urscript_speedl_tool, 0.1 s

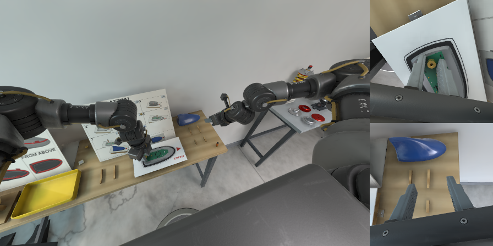R 141 481 458, -35 74 57, 86 0 52, 50. L -194 568 280, 0 100 0, 28 0 96, 20. Base. Camera 627, 0 75 66, 100 0 0

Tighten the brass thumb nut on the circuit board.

speedl(in_tool([0.000, 0.000, 0.000, 0.00, 0.00, 0.00]), a=5) # right
rq_move(139) # right
speedl(in_tool([-0.004, 0.007, -0.003, 0.00, 0.00, -2.15]), a=5) # left
rq_move(208) # left
set_base([0.000, 0.000, 0.00])
